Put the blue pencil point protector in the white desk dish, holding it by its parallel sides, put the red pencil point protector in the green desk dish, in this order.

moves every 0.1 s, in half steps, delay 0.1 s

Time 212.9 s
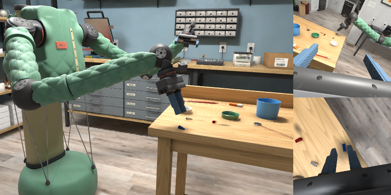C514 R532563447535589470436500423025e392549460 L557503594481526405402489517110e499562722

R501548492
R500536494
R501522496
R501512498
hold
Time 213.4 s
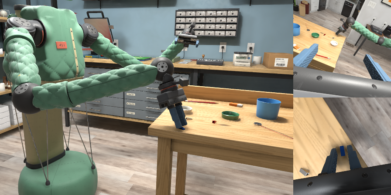C514 R534573446534589470435500424025e391553461 L557503594481526405402489516110e499562722

R496496499
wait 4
R499496502
hold
hold
hold
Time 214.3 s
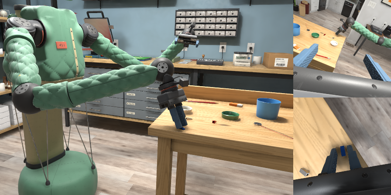C514 R534573446535589470435500424025e391553462 L557503594481526405402489517110e499562722

R496498499501502498475
hold
R498496499500500500500
hold
hold
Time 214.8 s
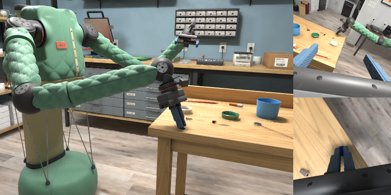C514 R534573446535589470435500424009e391553462 L557503594481526405402489517110e499562722

hold
R496484500500498500500
R496456500500496500500
R500434513500488500500
R505426534500474500500
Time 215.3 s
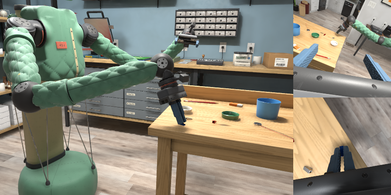C514 R533568446535589471437500423009e392551461 L557503594481526405402489517110e499562722

R510442559500464500500
R512476581500462500500e520506514
R516500595500462500500e523520524
R517508598502462501500
R515506597502464501500
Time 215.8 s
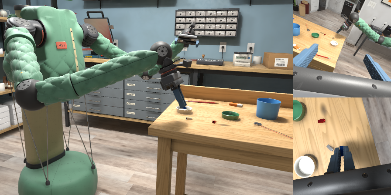C514 R537560466542589483465499406009e394549461 L557504594481526405402489517110e499562722

R514506601500462500500
R512506594500464500500
R512508590502466501500
R510506576503472499500
R507502556501478498500
